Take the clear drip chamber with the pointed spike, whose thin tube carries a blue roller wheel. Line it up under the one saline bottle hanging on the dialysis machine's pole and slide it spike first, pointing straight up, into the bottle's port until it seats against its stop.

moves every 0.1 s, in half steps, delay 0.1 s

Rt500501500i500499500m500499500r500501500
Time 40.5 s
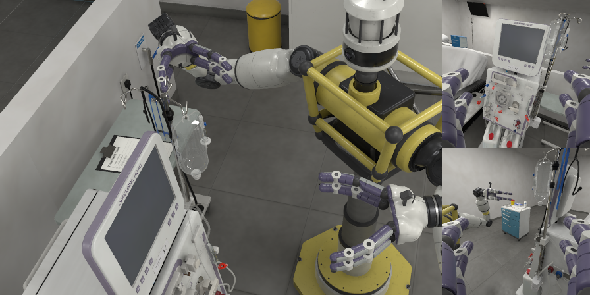C547 R449807616540507409409498459202t529383735i529616735m471616735r471384735e446903744 L546807467400507500498485599202t529617735i529383734m471383734r471617734e651911429

R505496491500504500500t500512500i500488500m500488500r500512500
R511490478500510500500
R519482460498518499500t500510499i500490499m500490499r500510499
R524474444498524499500t500506499i500490499m500490499r500510499
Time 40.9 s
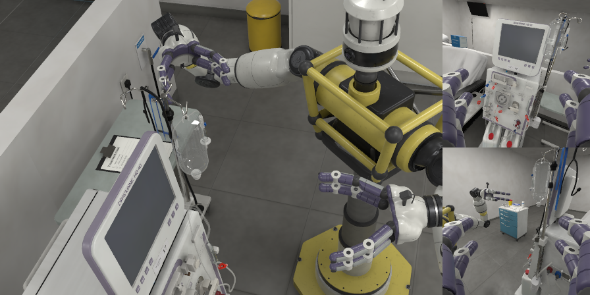C547 R450806613537507407407498463184t529395735i529605735m471605735r471395735e446902745 L545807467400507499498485599202t529617735i529383734m471383734r471617734e651911429

R528472437498528499500t500505500i500489500m500489500r500511500
R529468436497530501500t500506500i500488500m500488500r500512500
R529470436496530500500t500508500i500488500m500488500r500512500
R529470436494530499500t500508500i500488500m500488500r500512500
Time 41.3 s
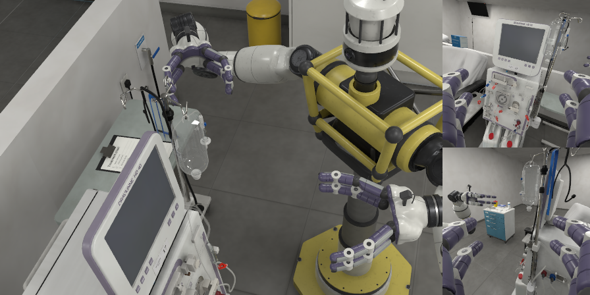C547 R455800600519507402402498481162t529403734i529591735m471591735r471409735e445892750 L546807467400507499498485599202t529617735i529383734m471383734r471617734e651910428

R530472437494528499500t500508500i500488500m500488500r500512500e480444491
R532470438495528501500t500508500i500488500m500488500r500512500e459470439
R529470436495528501500t500509500i500488500m500488500r500512500e450470408
R528470433496528500500t500510500i500488500m500488500r500512500e448456399
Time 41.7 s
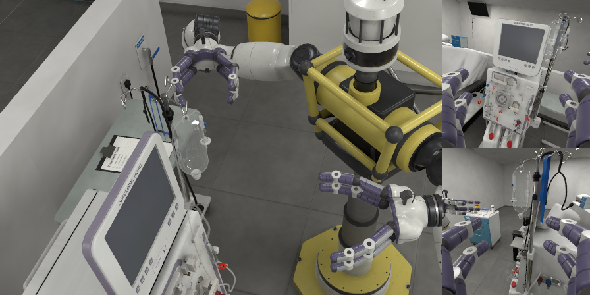C547 R460794586498505400400499502135t529415734i529575734m471575734r471425734e440879747 L546807467400507499498485599202t529617735i529383734m471383734r471617734e651910428

R529468436496526500500t500510500i500488500m500488500r500512500
R530468437497528501500t500510500i500488500m500488500r500512500
R528470433497528501500t500510500i500488500m500488500r500512500
R531468432497528501500t500511500i500488500m500488500r500512500
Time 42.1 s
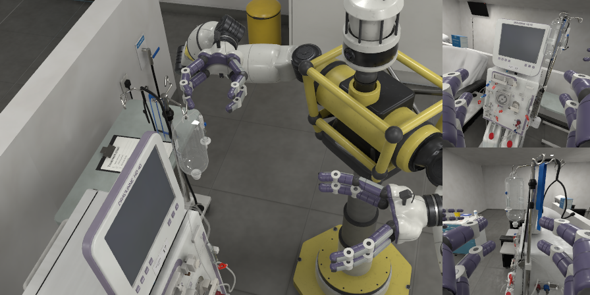C547 R464788573478504402402499522107t529428734i529560734m471560734r471440734e429868725 L545807467400508499498485599202t529617735i529383734m471383734r471617734e651910428

R532468431497528501500t500512500i500488500m500488500r500512500
R531468432497528501500t500512500i500488500m500488500r500512500
R530470430497528501500t500512500i500488500m500488500r500512500
R530470430499528502500t500512500i500488500m500488500r500512500
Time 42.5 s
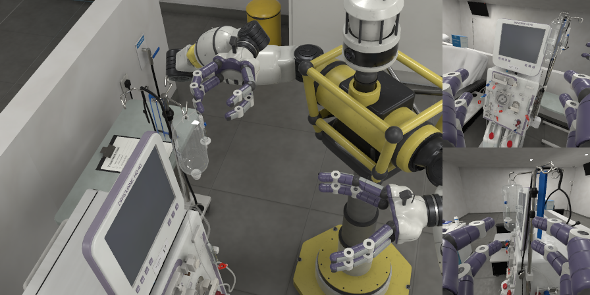C547 R469782559460502408408500540076t529443734i529545734m471545734r471455734e424850696 L545807467400508499498485599202t529617735i529383734m471383734r471617734e651910428

R531468428499530502500t500512500i500495500m500495500r500505500
R530468430499530502500t500512500i500495500m500495500r500505500
R529474438499526502500t500512500e539406391
R523480453500520500500t500503499i500492498m500492498r500508498e536410435
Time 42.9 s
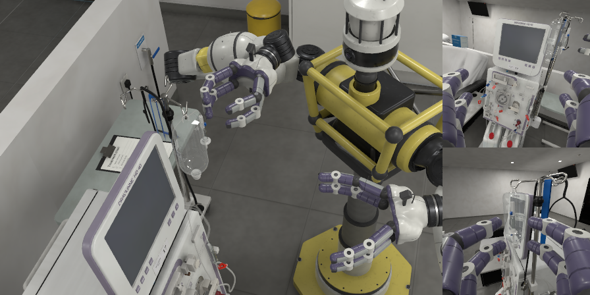C547 R474775545442500418418500558051t529460734i529536734m471536734r471464734e428829668 L546807467400507499498485599202t529617735i529383734m471383734r471617734e651910428

R512486472500512500500t500503500i500499500m500499500r500501500e527430474
R504492489t500505499i500494499m500494499r500506499e514462496
R500498496500500500500t500511497i500487496m500487496r500513496
Rt500500501i500503501m500503501r500497501
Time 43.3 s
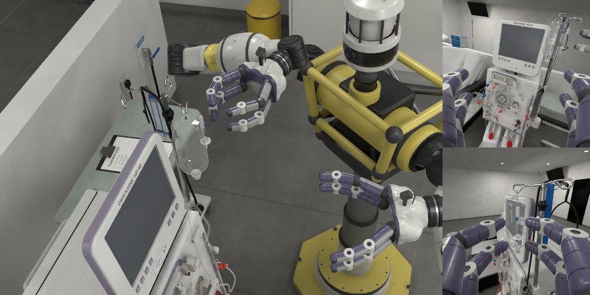C547 R476773540435500424424500565038t529466734i529530733m471530733r471470733e434815659 L546807467400507499498485599202t529617735i529383734m471383734r471617734e651910429

hold
R496500495t500500502i500502503m500502503r500498503e497496512
R486500485t500505501e498482527
R472500472t500506500e501468542
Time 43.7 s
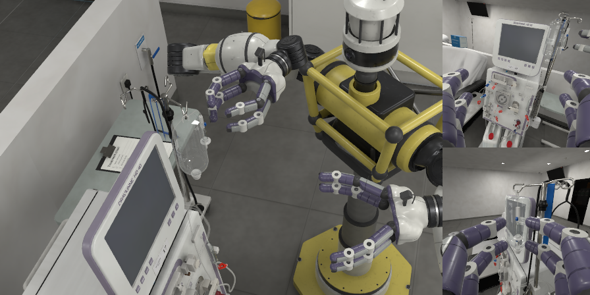C547 R475773539436500423423500564037t529468735i529531735m471531735r471469735e434815659 L546807467400507500498485599202t529617735i529383734m471383734r471617734e651911429

R464500462t500503499i500496499m500496499r500504499e502464548
R460500458i500499500m500499500r500501500e498484531
R460500458e495504513
R464502462t500504500i500495500m500495500r500505500e491518504
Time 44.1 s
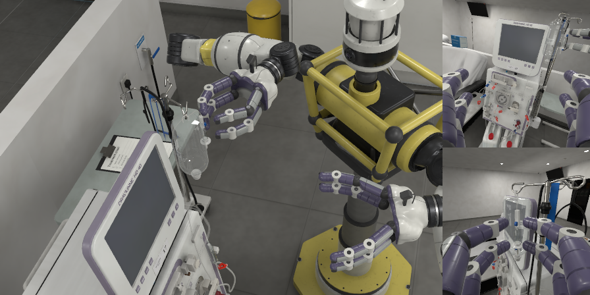C547 R468773532435500424424500565029t529472734i529527735m471527735r471473735e435809666 L546807467400507499498485599202t529617735i529383734m471383734r471617734e651911429

R471502474
R486500485t500504501i500495500m500495500r500506500
Rt500504500i500495500m500495500r500505500
R498500499500498500500t500505500i500495500m500495500r500505500
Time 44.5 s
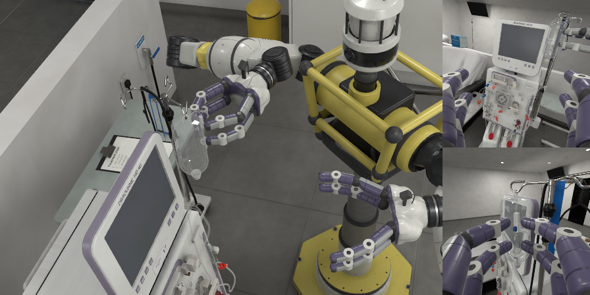C547 R463773527436500423423500564019t529477735i529522735m471522735r471479735e434811665 L545807467400507499498485599202t529617735i529383734m471383734r471617734e651910429

Rt500505500i500499500m500495500r500505500
Rt500504500i500502500m500499500r500501500
Rt500502499i500496498m500495498r500505498
Rt500506497i500485495m500486495r500513495
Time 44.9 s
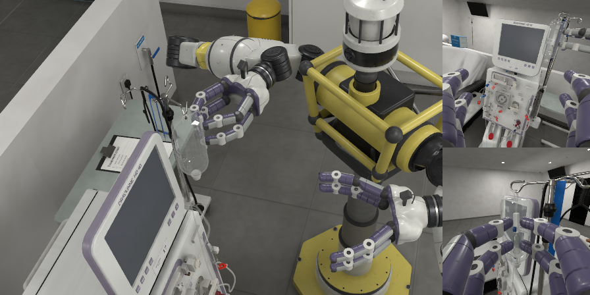C547 R463773527436500423423500564013t529482735i529521735m471519735r471481735e434811666 L545807467400507500498485599202t529617735i529383734m471383734r471617734e651911429

Rt500511495i500477491m500478491r500521491
R506496506502500504500t500514494i500477490m500476489r500524489
R518488517508504507500i500479491
R532476533516508512500m500478490
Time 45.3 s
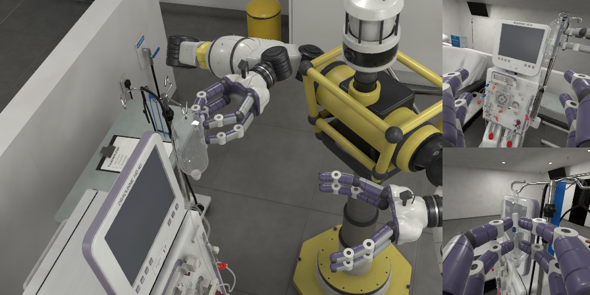C547 R464773527436500423423498564008t529483734i529516734m471517734r471483734e434811666 L545807467400507499498485599202t529617735i529383734m471383734r471617734e651911429

R542466546523510516500r500523490
R538460550528510519500
R517460545530506520500
R498458538532502521500
